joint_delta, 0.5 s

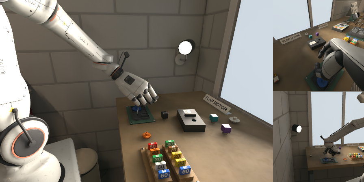R joints -35 -2 129 -79 67 144, 556 123 70, 56 12 -82, 20 -98 0, 10, tips 24 45 154, 25 89 157, 9 62 105, -14 57 94, -30 55 84. Torso joints 385. Base. Camera 192 -420 370, 44 82 -36, 88 -48 -1

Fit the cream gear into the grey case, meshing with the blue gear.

R685554423534349380499t500499500i500500500m500500500r500500500l500500500 B500500500
